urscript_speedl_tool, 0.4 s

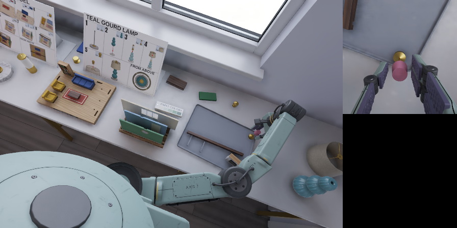R 537 837 323, 0 100 1, 4 -1 100, 40. Base. Camera 911, 11 90 43, 99 -12 0

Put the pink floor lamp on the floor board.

speedl(in_tool([0.000, 0.000, 0.000, 0.00, 0.00, 0.00]), a=5)
rq_move(219)
set_base([0.000, 0.000, 0.000])
